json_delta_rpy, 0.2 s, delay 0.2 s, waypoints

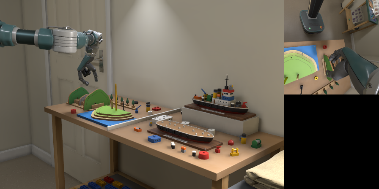R 562 -276 969, 35 -21 -91, -48 79 -37, 34, tips 15 22 125, 23 71 125, 6 71 125, -10 41 66, -21 39 60. Base. Camera -659 -1551 1279, 77 60 -21, 61 -79 0

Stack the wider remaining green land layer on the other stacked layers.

{"arm": {"position": {"x": 27.7, "y": 21.4, "z": -5.0}, "rotation": {"roll": 6.5, "pitch": 5.5, "yaw": -15.6}, "thumb": {"thumb_x": 0.0, "thumb_y": 0.4, "thumb_z": -0.5}, "index": {"index_x": 0.0, "index_y": 0.1, "index_z": 0.0}, "middle": {"middle_x": 0.3, "middle_y": -0.7, "middle_z": -0.3}, "little": {"little_x": 0.4, "little_y": 0.0, "little_z": -0.3}}, "base": {"forward": -0.5, "left": -0.2, "turn_left": 0.0}}
